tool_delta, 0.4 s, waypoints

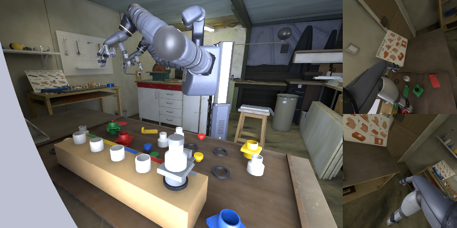R -277 23 1176, 0 100 0, -100 0 -6, 96, tips 15 -12 123, 23 106 124, 6 106 125, -10 40 66, -21 39 60. L -252 -10 740, 0 100 0, 100 0 6, 96, tips 15 12 123, 23 -106 124, 6 -106 125, -10 -40 67, -21 -39 59. Base. Camera 321, 0 29 96, 100 0 0

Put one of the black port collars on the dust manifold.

R502501500500500500500t500500500i499500500m499500500r500500500l500500500 L498499500500500500500t500500500i499500500m500500500r500500500l500500500 B500500575
